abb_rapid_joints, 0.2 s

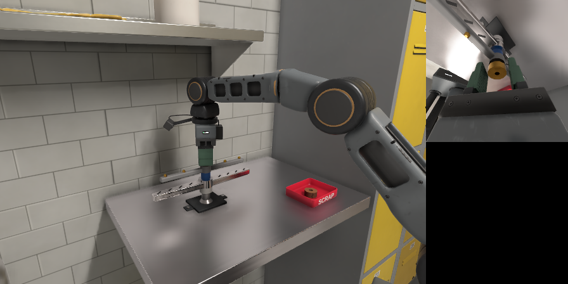R joints 0 36 60 0 84 135, 611 0 142, 1 0 -100, 71 -71 0, 42. Torso joints 347. Base. Camera 128 520 400, 63 -72 -29, -75 -66 -1
MoveAbsJ [0.0,35.5,59.7,0.0,84.4,134.9], vmax, fine, tool0;
g_MoveTo 41.9;
Set_torso [346.6];
Set_base [0.0,0.0,0.0];

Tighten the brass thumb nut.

MoveAbsJ [0.0,35.6,59.7,0.1,84.4,107.4], vmax, fine, tool0;
Set_base [0.2,0.0,0.0];
